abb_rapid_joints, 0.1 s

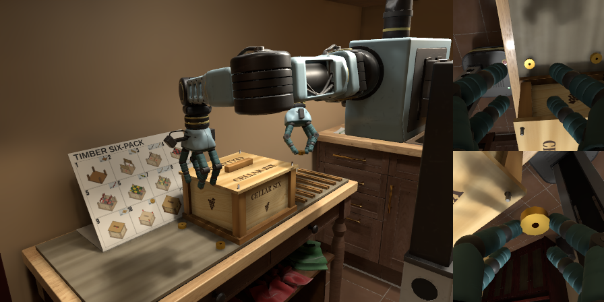R joints 64 26 -74 114 -90 90 34, 309 18 238, -31 26 -92, -64 -77 0, 21, tips 12 -12 133, 19 25 133, -19 27 131, -19 -27 131. L joints 79 99 -85 123 -92 84 20, 345 413 238, 0 0 -100, 100 -7 0, 37, tips 19 27 131, 19 -27 131, -19 -27 131, -19 27 131. Torso joints 860. Base. Camera -273 914 533, 69 -67 -27, -70 -71 -3
T_ROB_R: MoveAbsJ [64.1,26.2,-73.6,113.8,-90.0,89.7,33.5], vmax, fine, tool0;
T_ROB_R: g_MoveTo 21.1;
T_ROB_R: Set_thumb [12.0,-12.1,133.3];
T_ROB_R: Set_index [18.6,25.2,132.8];
T_ROB_R: Set_middle [-18.6,26.7,131.3];
T_ROB_R: Set_ring [-18.6,-26.9,131.4];
T_ROB_L: MoveAbsJ [78.8,98.9,-85.1,123.4,-92.0,83.9,20.4], vmax, fine, tool0;
T_ROB_L: g_MoveTo 37.5;
T_ROB_L: Set_thumb [18.8,26.5,131.0];
T_ROB_L: Set_index [18.6,-27.2,130.7];
T_ROB_L: Set_middle [-18.6,-27.2,131.1];
T_ROB_L: Set_ring [-18.6,27.1,131.1];
Set_torso [859.8];
Set_base [0.0,0.0,0.0];

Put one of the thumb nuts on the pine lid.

T_ROB_R: MoveAbsJ [65.7,19.8,-74.2,108.9,-88.9,91.0,30.7], vmax, fine, tool0;
T_ROB_R: g_MoveTo 6.2;
T_ROB_R: Set_thumb [12.2,-7.1,131.7];
T_ROB_R: Set_index [18.6,18.2,131.8];
T_ROB_R: Set_middle [-18.6,26.7,131.5];
T_ROB_R: Set_ring [-18.6,-26.9,131.6];
T_ROB_L: MoveAbsJ [78.8,98.9,-85.1,123.4,-92.0,83.8,20.4], vmax, fine, tool0;
T_ROB_L: g_MoveTo 37.7;
T_ROB_L: Set_thumb [18.8,26.8,131.1];
T_ROB_L: Set_index [18.6,-27.6,130.8];
T_ROB_L: Set_middle [-18.6,-27.6,131.5];
T_ROB_L: Set_ring [-18.6,27.5,131.4];
